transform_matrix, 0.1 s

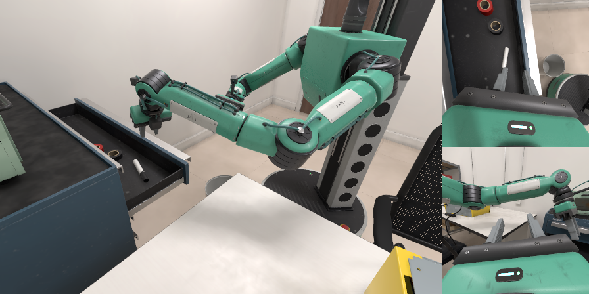R 529 196 890, 25 94 22, 92 -30 25, 52. L 776 229 828, 24 -44 -86, -88 -47 0, 34. Camera 615 941 1218, -9 -84 -53, -100 8 4
right matrix: -0.308 0.918 0.249 0.529 -0.141 -0.303 0.943 0.196 0.941 0.255 0.223 0.890; gripper: 0.052
left matrix: 0.408 -0.882 0.236 0.776 -0.762 -0.471 -0.443 0.229 0.502 0.001 -0.865 0.828; gripper: 0.034

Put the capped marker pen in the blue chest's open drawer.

right matrix: -0.307 0.918 0.249 0.529 -0.140 -0.303 0.943 0.196 0.941 0.255 0.222 0.890
left matrix: 0.408 -0.883 0.233 0.776 -0.762 -0.470 -0.446 0.228 0.503 0.005 -0.864 0.832
